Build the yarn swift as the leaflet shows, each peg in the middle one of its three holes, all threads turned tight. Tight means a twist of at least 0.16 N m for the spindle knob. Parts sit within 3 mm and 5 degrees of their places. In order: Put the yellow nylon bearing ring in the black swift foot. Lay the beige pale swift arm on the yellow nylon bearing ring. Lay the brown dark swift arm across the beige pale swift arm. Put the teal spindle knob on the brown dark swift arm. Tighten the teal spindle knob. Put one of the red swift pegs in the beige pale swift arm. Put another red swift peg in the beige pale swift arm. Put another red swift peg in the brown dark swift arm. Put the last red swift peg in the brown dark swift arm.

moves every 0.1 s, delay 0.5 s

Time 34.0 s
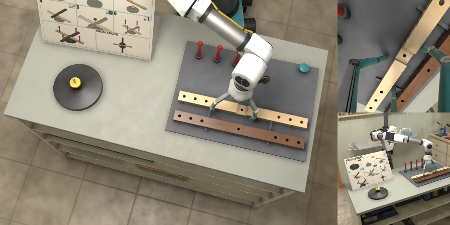C573 R560849363500600500478500403103t500479701i566538700m434538700e500755431

Rt500519492i495490501m502493501
Rt500521491i496488503m502488502
Rt500521491i497486504m503483502
Rt500521491i497483504m504480502
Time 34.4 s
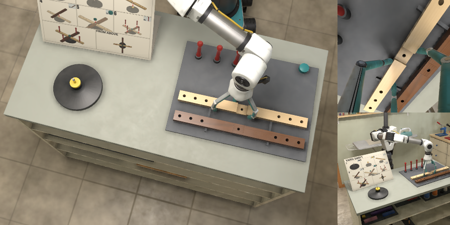C573 R560849363500600500478500403087t500492700i559536699m439537699e500755431

hold
R501498501
R501492501500501501500
R499484502
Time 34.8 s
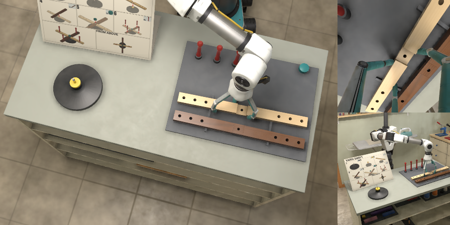C573 R560849363500600500478500403086t500495699i560537699m439540700e500754431

R491475503500503501500
R480471505500504500500
R464472508500507500500
R451477511500508500500
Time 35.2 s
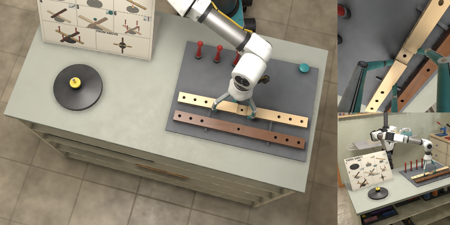C573 R560849363501600500478500402086t500494699i560537702m440538700e500754431

R442482513500509500500
R438486514500509500500e452491522
R438488514500509500500e454494523
R438489513501509500500e457495525
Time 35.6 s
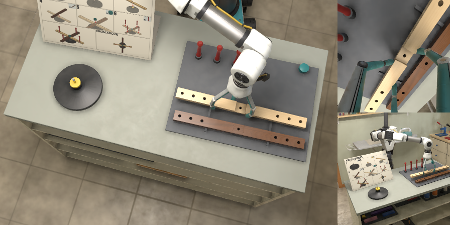C573 R555841363500600500474500403085t500494699i559537702m439537700e494750433

R438488513501509500500
R438489514500509500500
R438490514500509500500
R438489513500509500500e465501528
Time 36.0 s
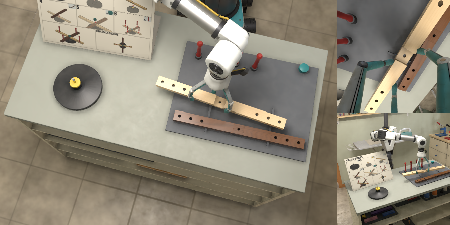C573 R534835367500600499463499407085t500494699i559537702m439537700e476746441

R438489514500509501500
R439489514500509501500
R439490514500509500500
R437489513500509500500e474507526
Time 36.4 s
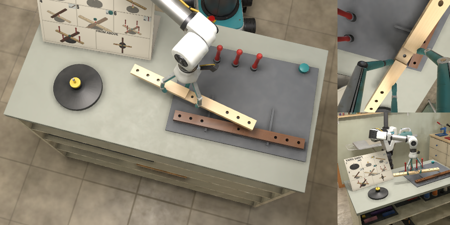C573 R511832372500600500453500412085t500494699i559537702m439537700e460746451

R437489513500509500500e477506525
R438489514500509501500e480506523
R439489514500509501500e482508521
R438490514500509501500e484508520
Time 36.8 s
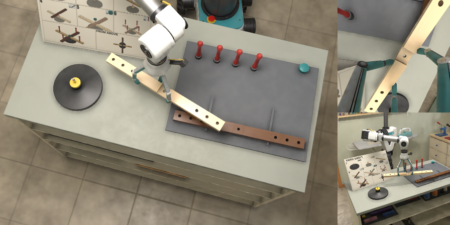C573 R488828376500600500443500418085t500494699i559537702m439537700e448747462

R438489513500509500500e486508519
R438489514500509500500e488508516
R438490513500509501500e491507513
R439493513500509501500e493507510
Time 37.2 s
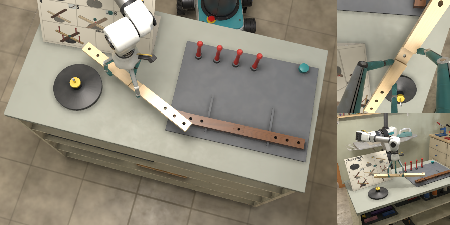C573 R464825380501600500434500425085t500494699i559537702m439537700e439749471

R441500513500509501500e494509508
R446507512500508501500e496508504
R463516509500506501500
R481520505
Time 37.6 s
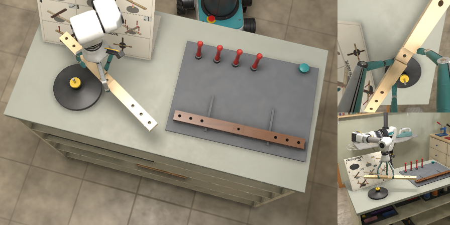C573 R441822385501600500426501433085t500494699i559537702m439537700e434751478

R495514503
R500506502
hold
hold
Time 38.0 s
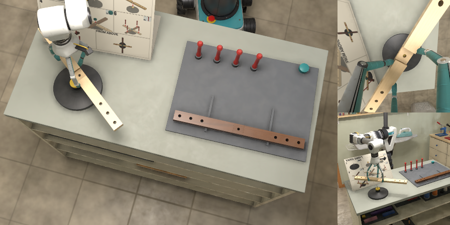C573 R420824389501600500419501441085t500494699i559537702m439537700e432754481

hold
hold
hold
R502496502
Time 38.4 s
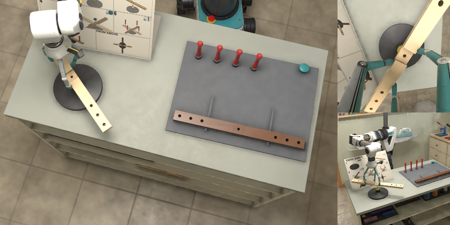C573 R417829389500600500418500442085t500494699i559537702m439537700e432756481

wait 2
R502498501
R502498501
hold
R502498502499500500500
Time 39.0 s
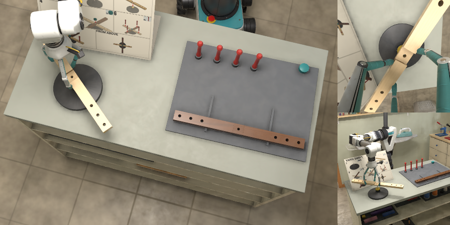C573 R417829389500600500418500442085t500494699i559537702m439537700e432756481

R502499502497501502500
R502501501495501504500
R502502501495501503500e494511507
R502503501
R502504501
R502504501
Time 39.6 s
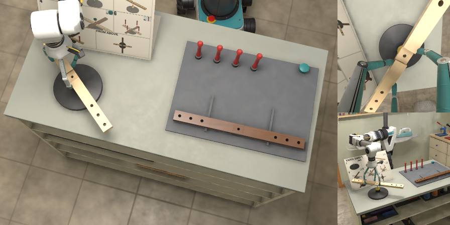C573 R417829389500600500418500442085t500494699i559537702m439537700e431756482

R502504502
R501505502
R501507501
R501504501
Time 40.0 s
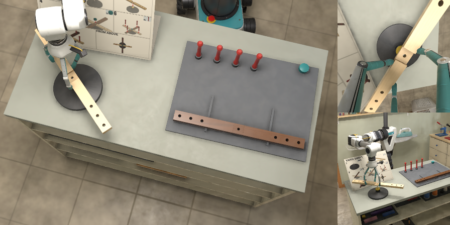C573 R417830389497600495418495443085t500494699i559537702m439537700e429759485

R501502502
R501502502
R501503501
R501504501
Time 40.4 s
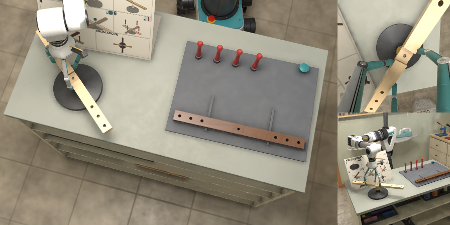C573 R417833389497600495418495443085t500494699i559537702m439537700e429760485

R501498501
hold
hold
hold
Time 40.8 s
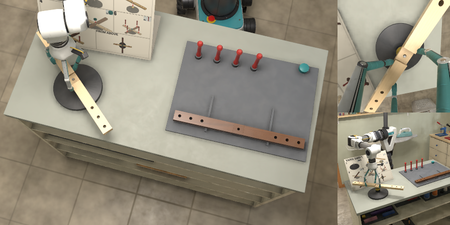C573 R417834389497600495418494443085t500494699i559537702m439537700e429760485

hold
hold
R501497502501500501500
R502496501
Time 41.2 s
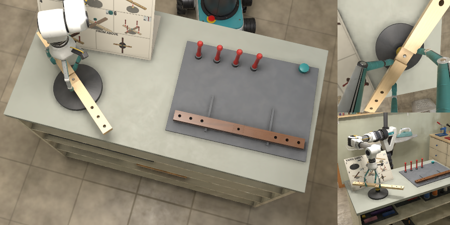C573 R417834389497600495418494443086t500494699i559537702m439537700e429760485

R502496501502500501500
R501496501
R501497502
R501499502
R502501502
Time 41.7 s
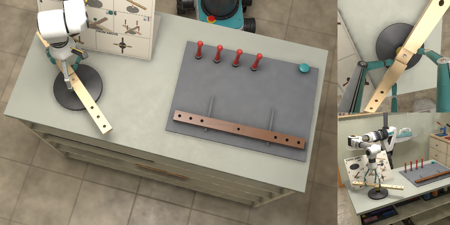C573 R417834389496600496418495443086t500494699i560537702m439537700e429760485

R502502501
R501502501
R501501502
R501501502
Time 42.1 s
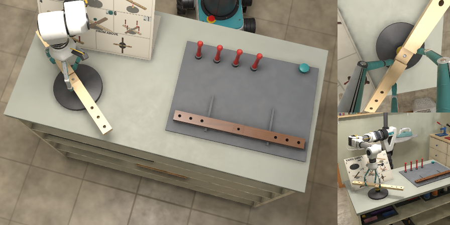C573 R417834389496600497418495443086t500494699i560537702m439537700e430760484

R502502502
R502503501
R501504501
R501503501
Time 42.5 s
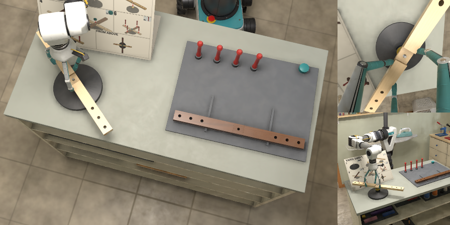C573 R417835389496600497418495443086t500494699i560537702m439537700e430760484

R501502502
R501501502
R501501502
R501501501
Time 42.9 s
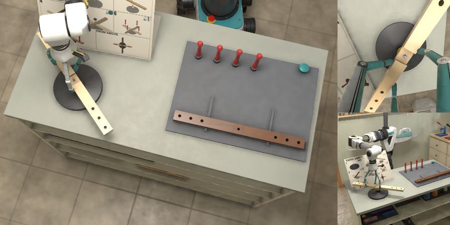C573 R417837389496600497418495443086t500494699i560537702m439537700e430761484

R502501501
R502502501
R501503502
R501503502
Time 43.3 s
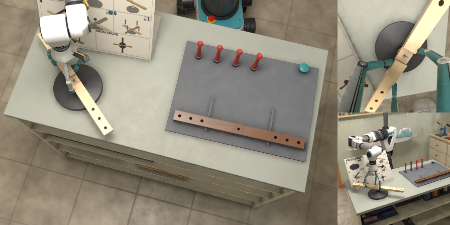C573 R417838389496600497418495443086t500494699i560537702m439537700e430761484

R501498501500500500500
hold
hold
hold
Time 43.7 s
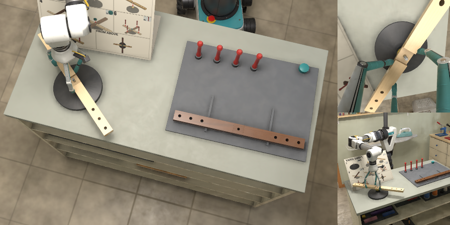C573 R417839389496600496418495443086t500494699i560537702m439537700e429761484

hold
hold
Rt500490499i509505500m491505500
Rt500493497i510506499m490506499
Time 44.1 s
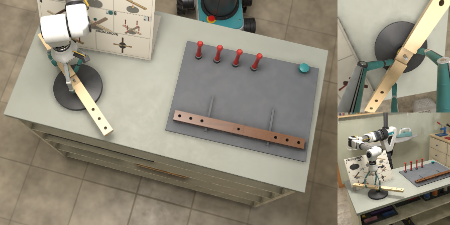C573 R417839389496600496418495443086t500494699i560537702m439537700e429761484

Rt500493497i512507498m488507498
Rt500488500i510506498m490506498
Rt500483503i505501499m496501500
Rt500485503i501499499
Rt500493502m502498501
R501499502i500499499
Rm501499500
